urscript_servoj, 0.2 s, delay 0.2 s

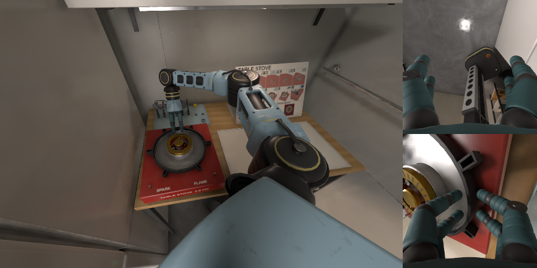R joints 90 54 -98 67 114 -98 52, 481 -337 942, -34 28 -90, 70 -56 -44, 20, tips 18 -18 131, 19 18 131, -19 18 131, -19 -18 131. L joints 76 142 -46 133 -61 109 -35, 156 459 1133, -5 7 -100, 83 -55 -8, 112, tips 19 66 131, 19 -66 131, -19 -66 131, -19 66 131. Torso joints 696. Base. Head -50 47. Camera 103 -61 1395, 44 -52 -74, -76 -64 0
servoj([1.5646, 0.9365, -1.7080, 1.1705, 1.9846, -1.7160, 0.9130]) # right
rq_move(210) # right
set_thumb([0.018, -0.018, 0.131]) # right
set_index([0.019, 0.018, 0.131]) # right
set_middle([-0.019, 0.018, 0.131]) # right
set_ring([-0.019, -0.018, 0.131]) # right
servoj([1.3266, 2.4807, -0.8086, 2.3209, -1.0662, 1.8999, -0.6062]) # left
rq_move(0) # left
set_thumb([0.019, 0.066, 0.131]) # left
set_index([0.019, -0.066, 0.131]) # left
set_middle([-0.019, -0.066, 0.131]) # left
set_ring([-0.019, 0.066, 0.131]) # left
set_torso([0.696])
set_base([0.000, 0.000, 0.0000])
set_head([-0.8702, 0.8266])

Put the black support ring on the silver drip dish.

servoj([1.6337, 1.0302, -1.6884, 1.3382, 1.9515, -1.7290, 1.0019]) # right
rq_move(208) # right
set_index([0.019, 0.019, 0.131]) # right
set_ring([-0.019, -0.019, 0.131]) # right
servoj([1.3282, 2.4825, -0.8088, 2.3214, -1.0658, 1.9005, -0.6076]) # left
set_base([0.000, 0.000, -0.0003])
